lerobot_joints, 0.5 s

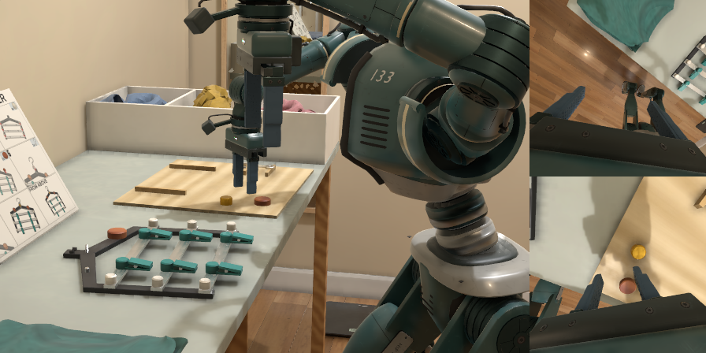R joints 57 111 -76 128 88 -69 2, 246 -454 61, 1 0 -100, 29 -96 1, 53. L joints 145 63 -115 104 -61 109 -140, 371 330 346, 0 0 -100, 0 -100 0, 110. Torso joints 347. Base. Camera 585 1377 556, -20 -95 -25, -98 20 2
{"right_j1.pos": 56.5, "right_j2.pos": 111.2, "right_j3.pos": -76.3, "right_j4.pos": 128.5, "right_j5.pos": 87.6, "right_j6.pos": -68.6, "right_j7.pos": 2.2, "right_grip.pos": 48, "left_j1.pos": 145.4, "left_j2.pos": 63.1, "left_j3.pos": -114.7, "left_j4.pos": 103.6, "left_j5.pos": -60.6, "left_j6.pos": 109.2, "left_j7.pos": -139.8, "left_grip.pos": 100, "t1.pos": 347.0, "forward.pos": 0.0, "left.pos": 0.0, "turn_left.pos": 0.0}

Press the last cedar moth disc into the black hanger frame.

{"right_j1.pos": 55.3, "right_j2.pos": 120.5, "right_j3.pos": -82.1, "right_j4.pos": 129.4, "right_j5.pos": 88.8, "right_j6.pos": -61.7, "right_j7.pos": -6.5, "right_grip.pos": 48, "left_j1.pos": 145.4, "left_j2.pos": 63.1, "left_j3.pos": -114.7, "left_j4.pos": 103.6, "left_j5.pos": -60.6, "left_j6.pos": 109.2, "left_j7.pos": -139.8, "left_grip.pos": 100, "t1.pos": 346.9, "forward.pos": -0.1, "left.pos": -0.1, "turn_left.pos": 0.0}
